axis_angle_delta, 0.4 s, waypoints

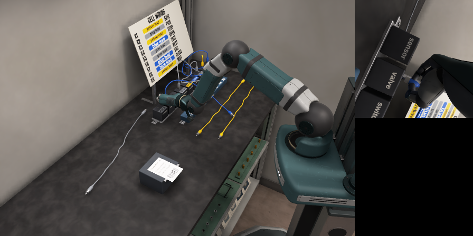R 612 -453 90, 25 -92 -30, 97 23 11, 2, tips 18 33 107, 19 55 109, 6 45 63. Base. Camera 403 854 1027, 9 -77 -63, -99 -11 0

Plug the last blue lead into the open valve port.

position: 0.1 0.1 -1.8; rotation: 0.45 0.01 -0.89 0.4; gripper: 0.0; thumb: 0.3 1.5 -1.0; index: 0.4 -1.8 -1.2; middle: 0.0 0.0 -0.1
base: 0.0 0.0 0.0
